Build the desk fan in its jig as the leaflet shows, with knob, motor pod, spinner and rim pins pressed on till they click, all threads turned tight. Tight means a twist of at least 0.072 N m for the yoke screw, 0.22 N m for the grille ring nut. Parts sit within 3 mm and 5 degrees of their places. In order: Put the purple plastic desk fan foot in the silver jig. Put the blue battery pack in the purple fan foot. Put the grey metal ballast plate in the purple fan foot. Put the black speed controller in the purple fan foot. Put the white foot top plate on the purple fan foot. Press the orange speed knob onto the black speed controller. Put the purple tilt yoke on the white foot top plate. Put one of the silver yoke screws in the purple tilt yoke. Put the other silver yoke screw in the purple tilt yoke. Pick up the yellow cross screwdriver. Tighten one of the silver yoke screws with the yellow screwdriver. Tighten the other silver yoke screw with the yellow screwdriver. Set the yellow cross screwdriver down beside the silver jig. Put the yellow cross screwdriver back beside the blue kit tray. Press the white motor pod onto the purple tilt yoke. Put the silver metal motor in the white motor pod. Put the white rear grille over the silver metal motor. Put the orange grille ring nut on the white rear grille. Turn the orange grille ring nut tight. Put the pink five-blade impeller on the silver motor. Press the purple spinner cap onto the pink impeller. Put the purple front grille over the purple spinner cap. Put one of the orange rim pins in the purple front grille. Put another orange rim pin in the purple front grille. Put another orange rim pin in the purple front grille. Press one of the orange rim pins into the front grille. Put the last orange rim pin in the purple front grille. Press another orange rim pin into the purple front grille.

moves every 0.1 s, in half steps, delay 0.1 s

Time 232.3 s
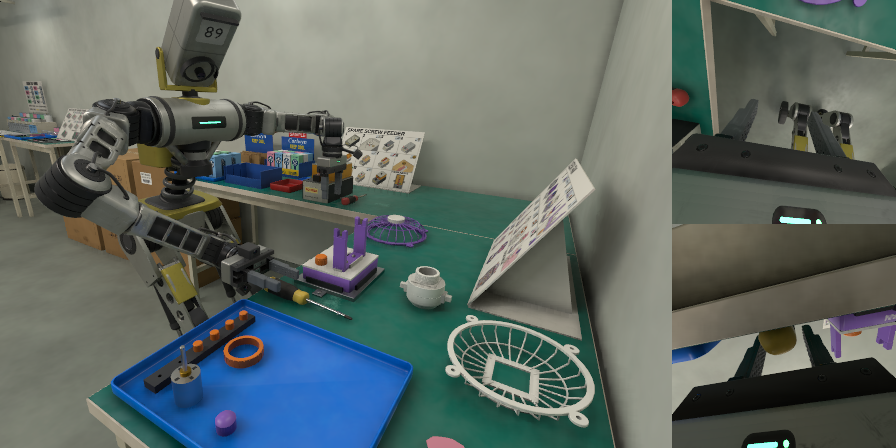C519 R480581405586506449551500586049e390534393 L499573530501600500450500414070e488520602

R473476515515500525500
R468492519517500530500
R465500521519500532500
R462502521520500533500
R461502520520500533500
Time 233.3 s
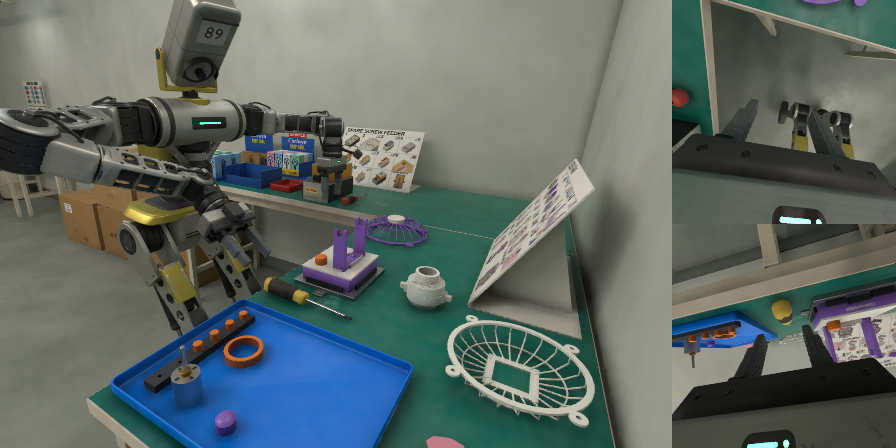C519 R462578416565565461551501586049e379517388 L499573530501600500450500414070e488520602

R458506523520500533500
R460506524520500533500
R460504524520500533500
R458504523520500533500
R457504524519502535500
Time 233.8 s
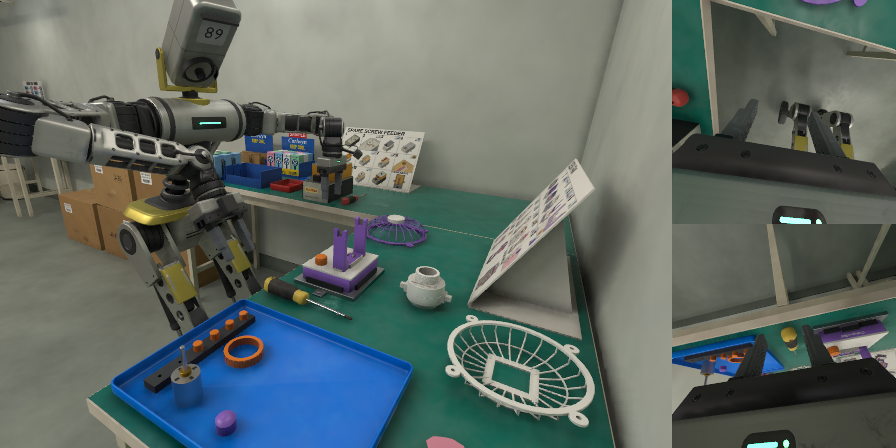C519 R451579422542588476550500586049e376511388 L499573530501600500450500414070e488520602

R457502524519502535500
R457502524520500533500
R457502524520500533500e508486503
R461500523519500532500
R465500521515500527500
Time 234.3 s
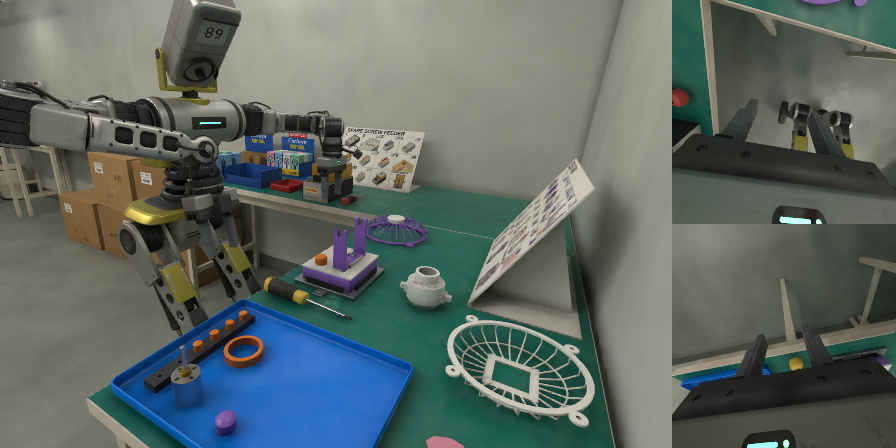C519 R439580429513599492551500586049e378508389 L499573530501600500450500414070e488520602

R474500513511500520500
R484500509508500512500
hold
hold
hold
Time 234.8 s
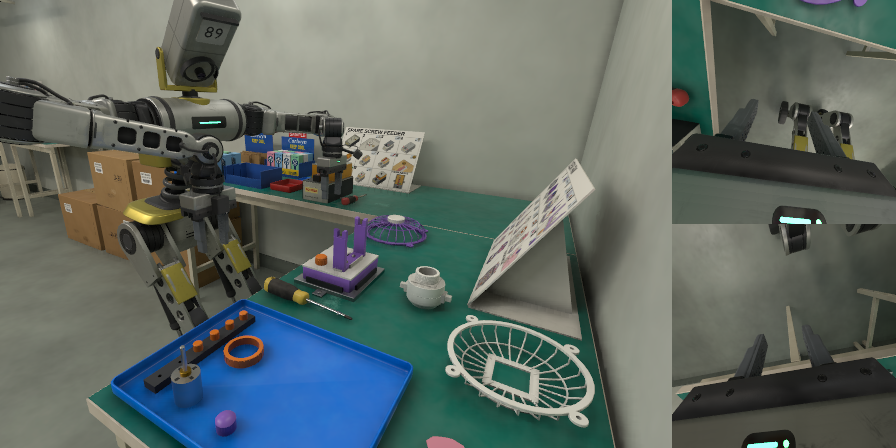C519 R435580432501600500551499586049e379508389 L499573530501600500450500414070e488520602

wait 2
B504500500
B514500500
B528500500
B542500500
R501502499 B552500501
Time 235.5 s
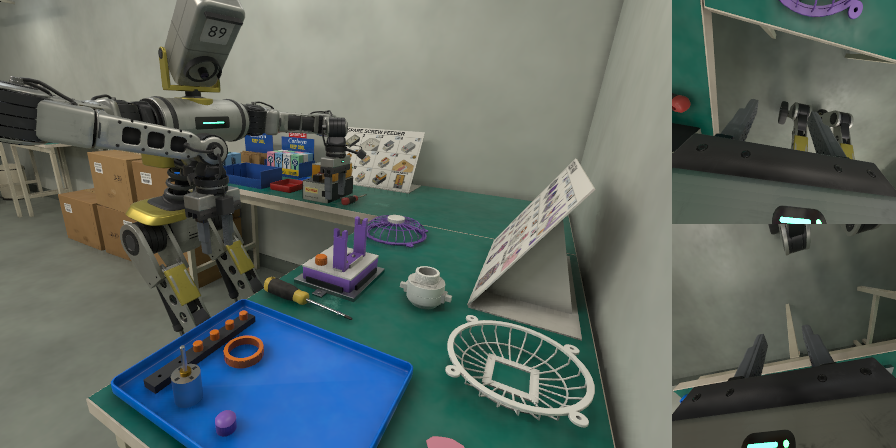C519 R441579428501600500551500586049e388508384 L506573526501600500450500414070e498520596

B559500501
B561500500
B559500500
B553500500
B543500501
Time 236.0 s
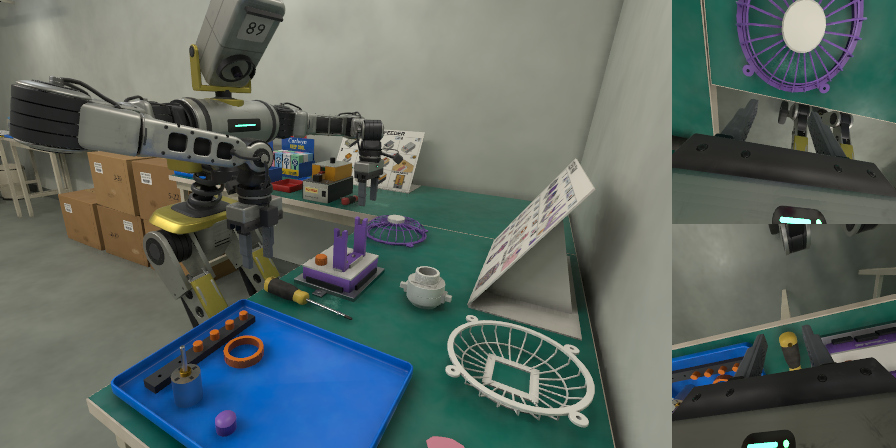C519 R469580412501600500551500586049e415508368 L533573511500600500450500414070e524520581

B530500500
B515500500
hold
hold
hold
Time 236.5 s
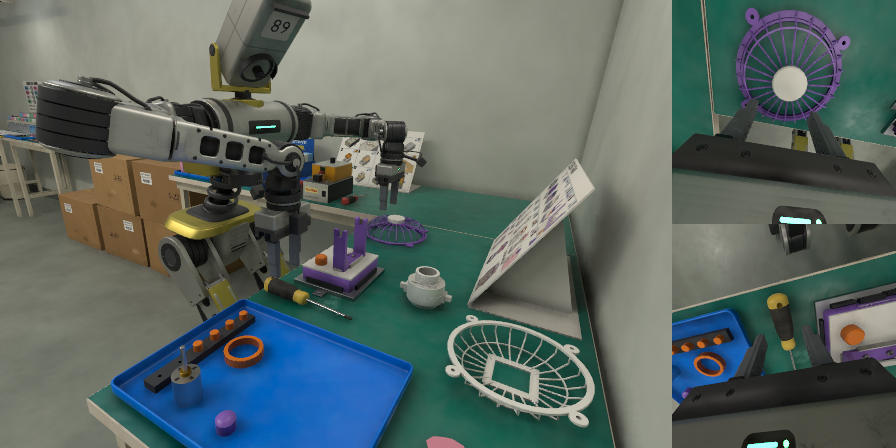C519 R478580407501600500551500586049e422508364 L543573506500600500450500414070e531520577

hold
hold
R500504500 L501500499
R499520501 L512500492
R497538500499502501500 L523500487
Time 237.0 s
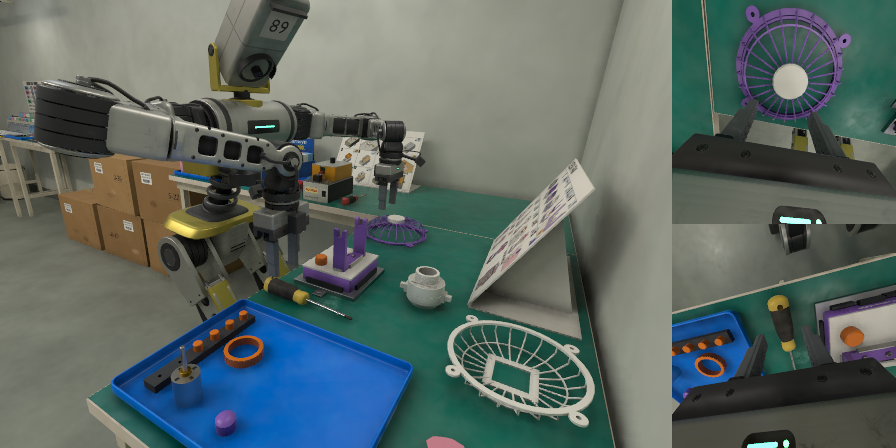C519 R478580407501600500551500586049e422509364 L543573506501600500450500414070e532520576

R497550500 L528498483
R499554501 L526498484
R499542501 L520498487
R500526500 L513500491
R500512500 L506500497500500500500
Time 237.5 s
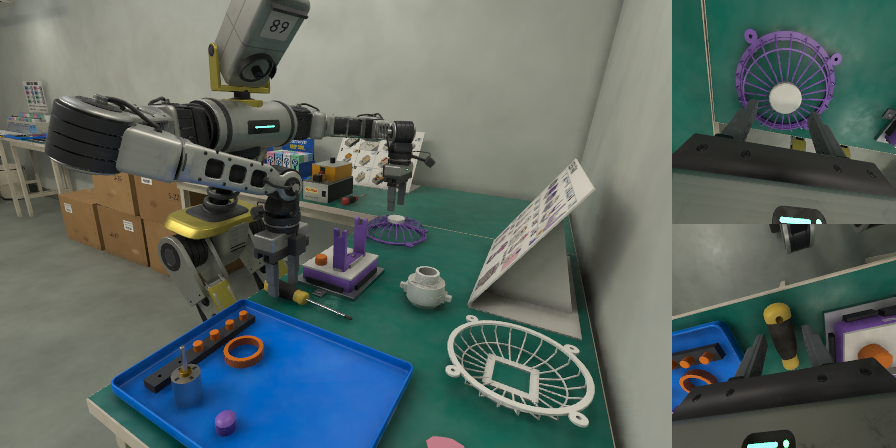C519 R478592407500600499551500586049e425514364 L549573502500600500450500414070e535521572

hold
L500500500
R500500500500500500460
R500500500500500500460
R500500500500500500460
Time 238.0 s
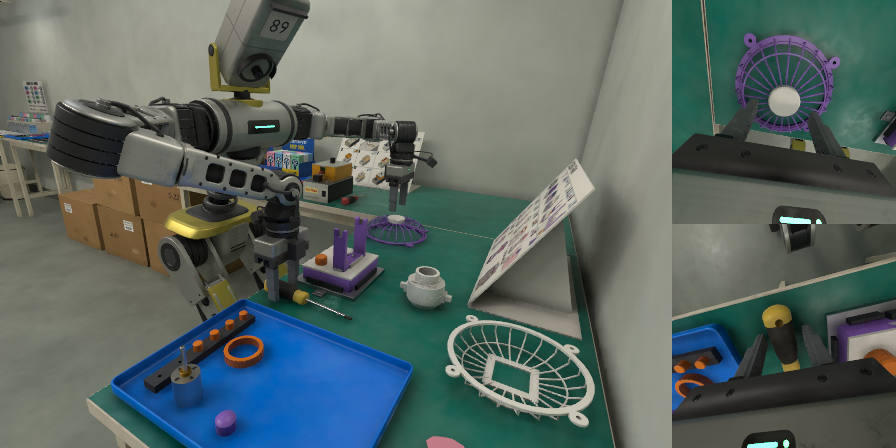C519 R477593407500600499551500586033e425514364 L550573501500600500450500413070e535521572

R500500500500500500490
R500498500500500500490
R500498500500500500490
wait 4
R501490499
R500478500
R500462500
R500452500
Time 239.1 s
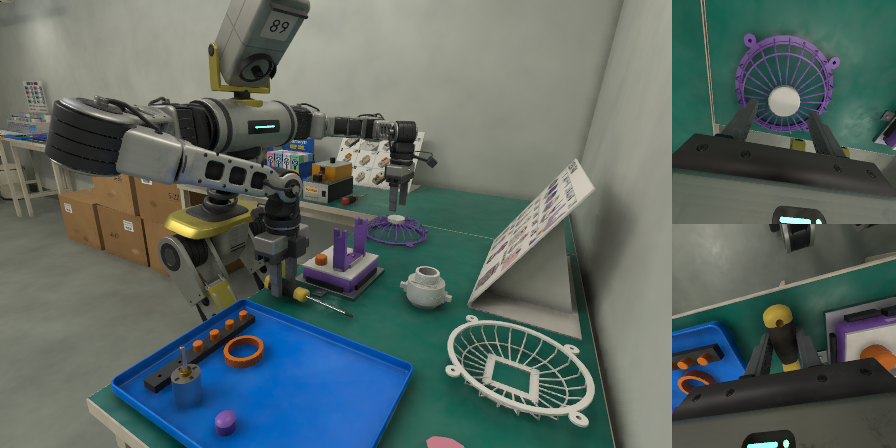C519 R477590407500600500551500586032e424512364 L550573501500600500450500413070e535521572

R507446496500510500500
R513450493500520500500e500474503
R519462488500528500500
R520476487501534501500
R523482487501538501500
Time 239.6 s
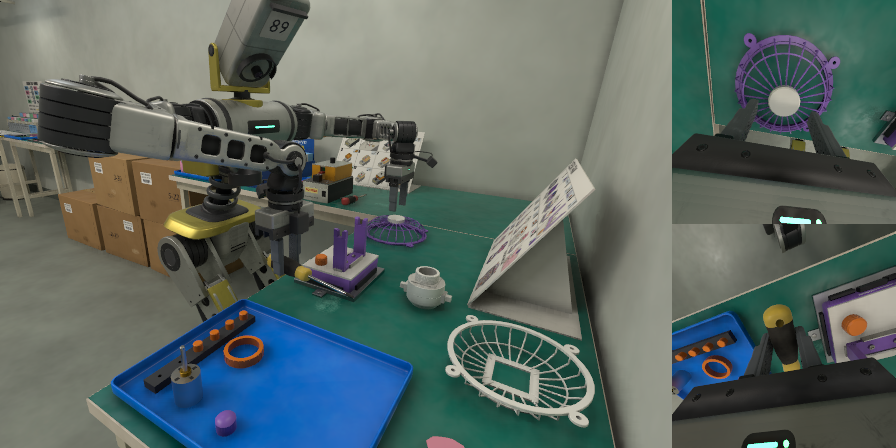C519 R480578405500600500565500576032e423507364 L549573501500600500450500413070e535521572

R523482487500538500500
R523484487499538499500
R525486485499538499500
R525488485500538500500
R525490485500538500500
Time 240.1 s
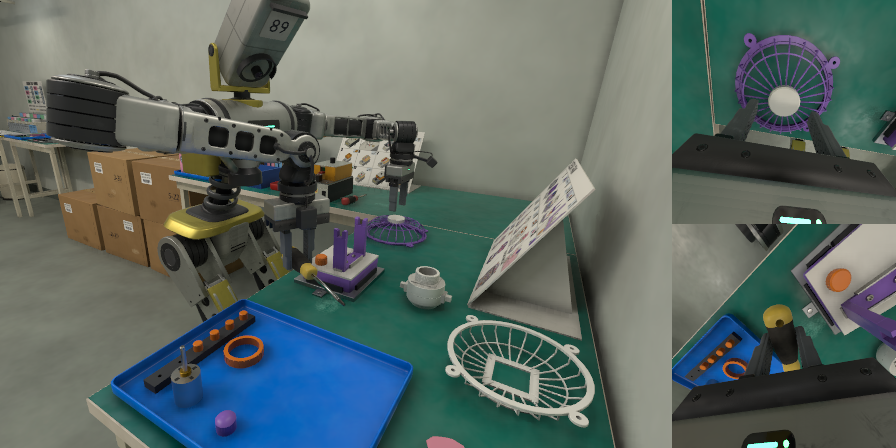C519 R487574401500600500587500549032e426506365 L549573501500600500450500413070e535521572

R523492487500538500500e515488505
R523494487500538500500
R523496487499538499500
R523498487500538500500
R523498487500538500500
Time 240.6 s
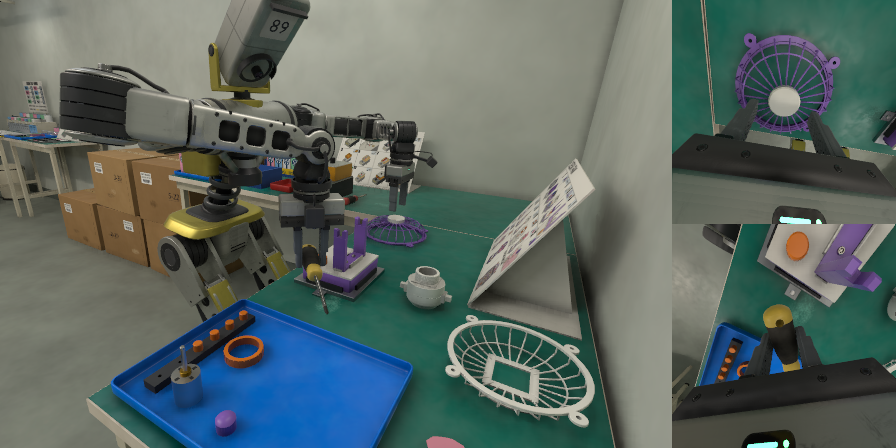C519 R493572398500600500599500515032e430505366 L550573501500600500450500413070e535521572

R523498487500538500500
R523500487499538499500
R523500487500538500500
R523500487500536500500
R522500485500536500500e515496505
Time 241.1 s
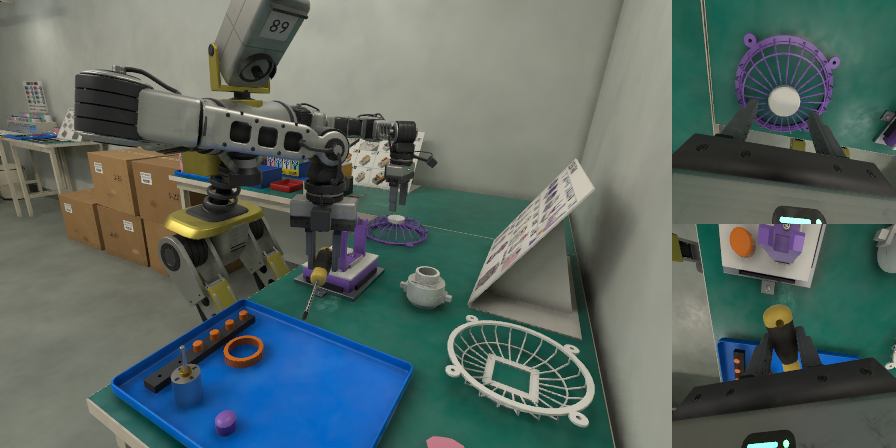C519 R499572394500600501598500480032e434505367 L550573501500600500450500413070e535521572

R523500487500538500500e517492506
R525500485500538500500
R525502485499538501500
R522502485499538501500
R523502487499538499500
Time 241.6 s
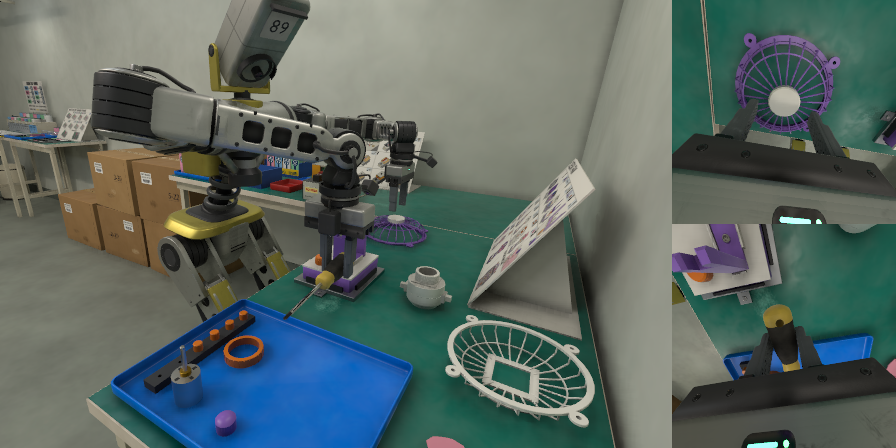C519 R505573390499600501585501447032e439504368 L549573501500600500450500413070e535521572

R523502487499538499500
R523504487500538500500
R523504487500538500500
R523504487500538500500e518496508
R523502487500538500500
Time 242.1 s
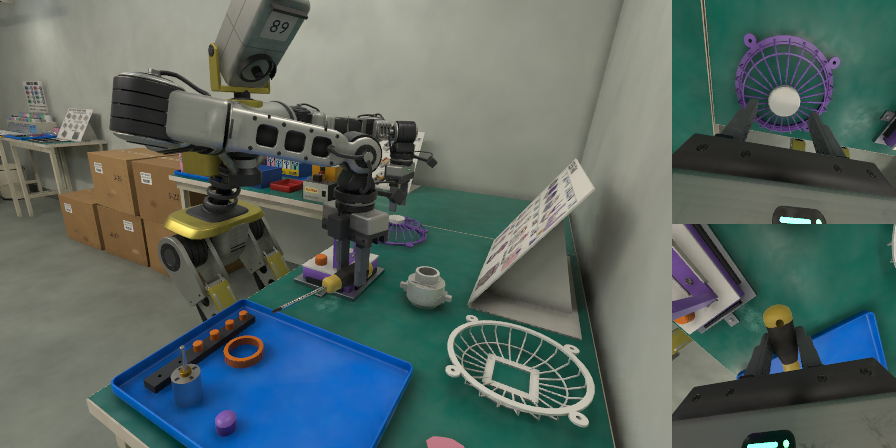C519 R512574387500600500561500421032e443505370 L550573501500600500450500413070e535521572

R523502487500538500500
R523504487500538500500
R525504485500538500500
R523504487500538500500
R522504485500536500500
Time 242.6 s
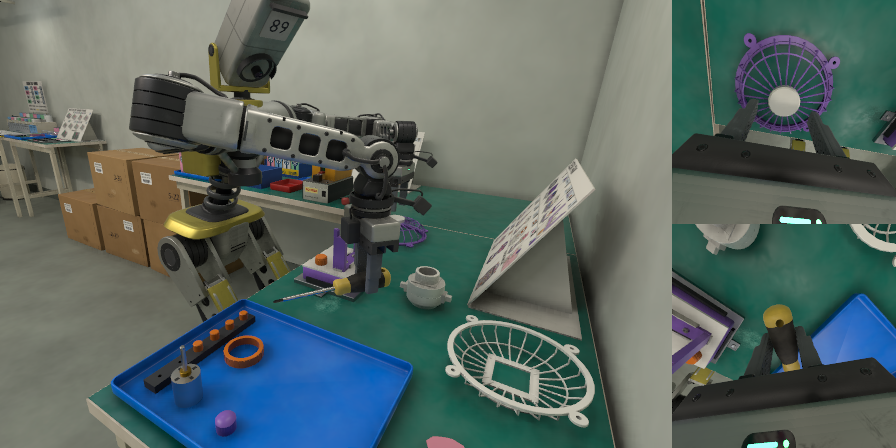C519 R518575383500600501529501404032e448506372 L549573501500600500450500413070e535521572

R522504485500536500500
R523502487500538500500e522498512
R523502487500538500500
R525502485499538499500
R523504487500538500500
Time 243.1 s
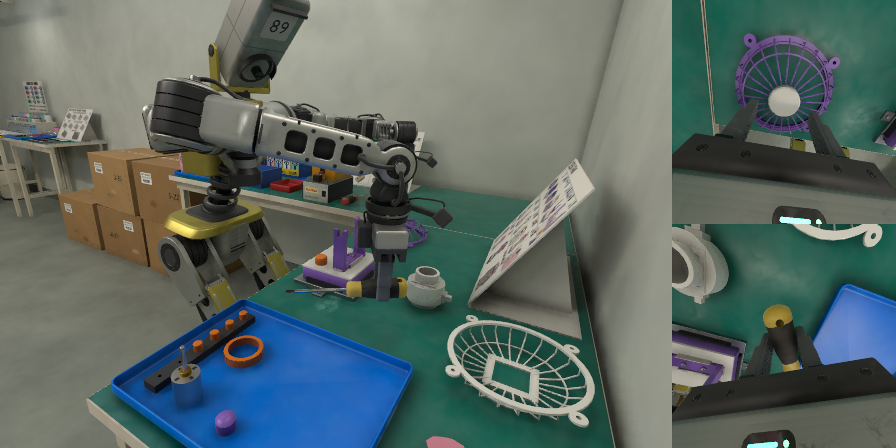C519 R524576379500600501495501400032e454507375 L550573501500600500450500413070e535521572

R523504487499538501500
R523504487499538501500
R523504487500538500500
R520508487500536500500
R517522489500532500500
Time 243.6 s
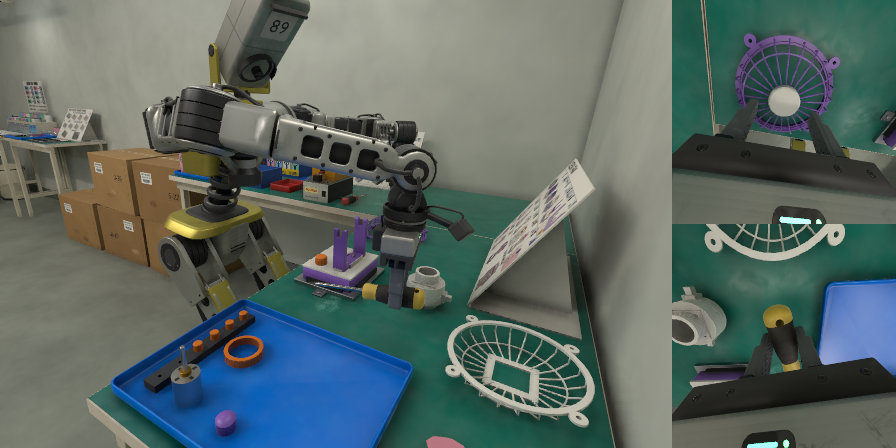C519 R530577375500600501460501408032e460509378 L550573501500600500450500413070e535521572

R516536491500524500500e519516515
R510546493500514500500
R504550499
R500544500
R500532500
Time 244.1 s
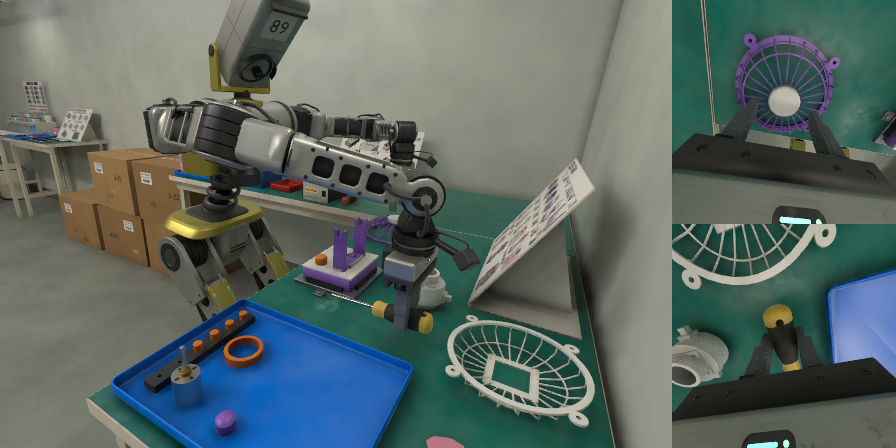C519 R533588374500600501447501415032e463515381 L550573501500600500450500413070e535521572

R500520500
R500512500
R500506500
hold
hold
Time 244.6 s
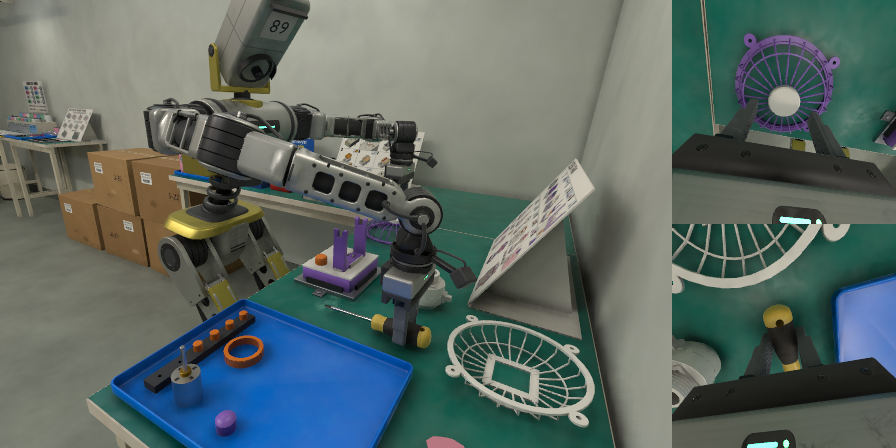C519 R533592374500600501447501415032e464517381 L550573501500600500450500413070e535521572

hold
hold
hold
R499498501
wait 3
R499502499
R499504499
R500506500
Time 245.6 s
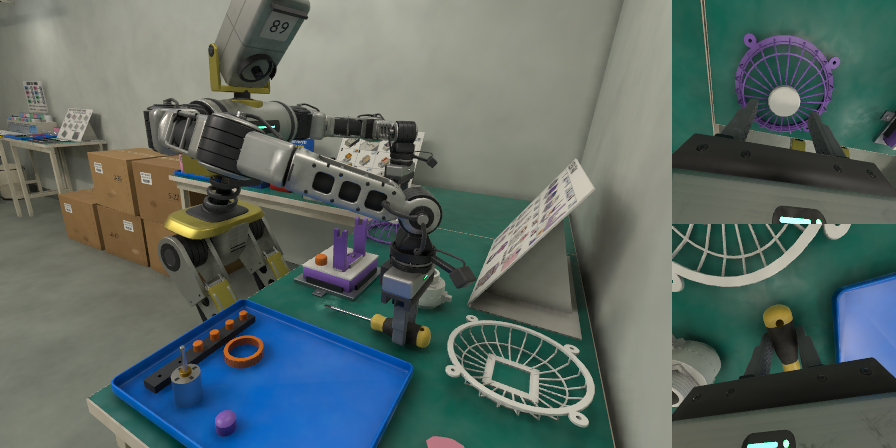C519 R533592374500600501447501415032e464517381 L550573501500600500450500413070e535521572

R500508500
hold
hold
hold
R500502500500500500512
hold
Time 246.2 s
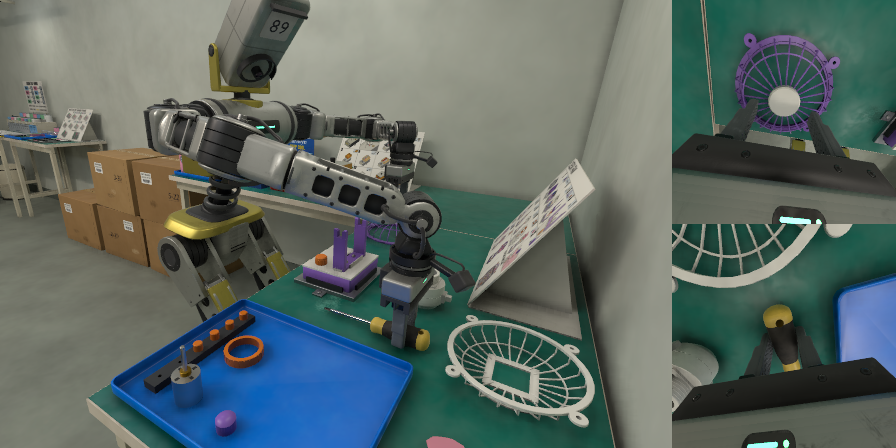C519 R533593374500600501447501415032e464518381 L550573501500600500450500413070e535521572

hold
hold
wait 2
R500482500
R500460500
R500434500e489460494
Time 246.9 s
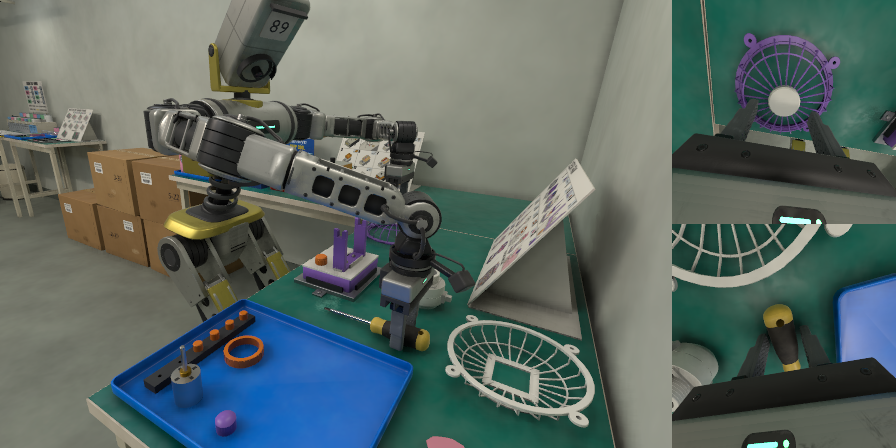C519 R533591374500600501447501415044e463516381 L550573501500600500450500413070e535521572

R500422500e487452495
R499426499
R500444500
R500464500
R499478501
